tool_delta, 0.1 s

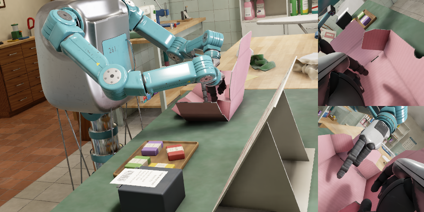R 163 429 1418, 15 94 31, 42 -34 84, 10, tips 22 30 105, 17 68 108, 6 43 74. L 136 446 1533, 0 100 0, 29 0 96, 73, tips 20 13 122, 15 -107 123, 6 -43 74. Base. Camera 501, -4 29 96, 99 13 0

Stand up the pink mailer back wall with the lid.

R498496506500500500509t495490504i500500500m500500499 L503512456498498500495t497497502i501504502m500500501 B500500500
